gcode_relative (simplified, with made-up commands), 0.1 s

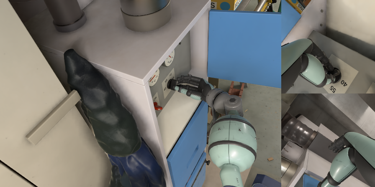R 443 -205 1510, 59 80 -7, 80 -60 -7, 96, tips 15 -12 123, 21 106 124, 4 106 125, -13 107 122. L 662 154 1271, 95 28 10, -30 86 41, 10, tips 15 -32 125, 21 -56 125, 4 -59 124, -12 -53 122. Camera 314 633 1897, 53 -44 -73, -77 -61 -19

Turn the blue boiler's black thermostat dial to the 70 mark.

T2 G91 G1 X-14.5 Y-4.3 Z0.0 A0.0 B0.0 C0.0 S10.7
T2 M100 (thumb) 0.3 1.1 -0.3
T2 M100 (index) 0.3 -1.0 0.0
